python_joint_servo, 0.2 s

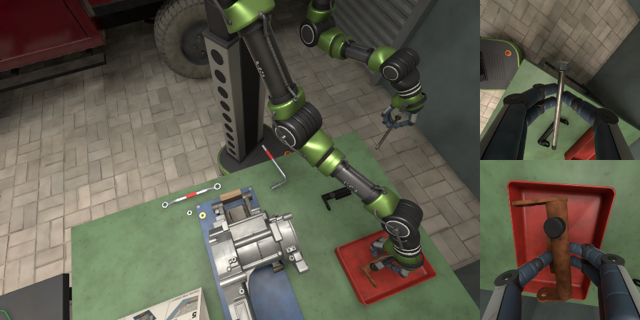R joints 4 29 57 -17 -43 -156, 721 -288 875, 8 -3 -100, -94 34 -9, 21, tips 0 -19 144, 12 20 146, -12 20 146. L joints -16 -5 114 -14 -62 -163, 513 129 951, 14 0 -99, 99 1 14, 4, tips 0 10 143, 12 -11 145, -12 -11 145. Torso joints 725. Base. Camera 438 -588 1682, -32 30 -90, 75 66 -5
right.servo_j([0.064, 0.507, 0.987, -0.297, -0.745, -2.721])
right.gripper.move(0.021)
right.move_thumb(0.000, -0.019, 0.144)
right.move_index(0.012, 0.020, 0.146)
right.move_middle(-0.012, 0.020, 0.146)
left.servo_j([-0.275, -0.089, 1.986, -0.238, -1.088, -2.838])
left.gripper.move(0.004)
left.move_thumb(0.000, 0.010, 0.143)
left.move_index(0.012, -0.011, 0.145)
left.move_middle(-0.012, -0.011, 0.145)
torso.move(0.725)
base.move(0.000, 0.000, 0.000)

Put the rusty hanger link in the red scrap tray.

right.servo_j([0.064, 0.520, 0.915, -0.319, -0.690, -2.694])
right.gripper.move(0.006)
right.move_thumb(0.000, 0.008, 0.130)
right.move_index(0.012, 0.002, 0.139)
right.move_middle(-0.012, 0.001, 0.139)
left.servo_j([-0.274, -0.090, 1.988, -0.237, -1.088, -2.839])
left.gripper.move(0.000)
left.move_thumb(0.000, -0.010, 0.132)
left.move_index(0.012, 0.008, 0.136)
left.move_middle(-0.012, 0.008, 0.136)
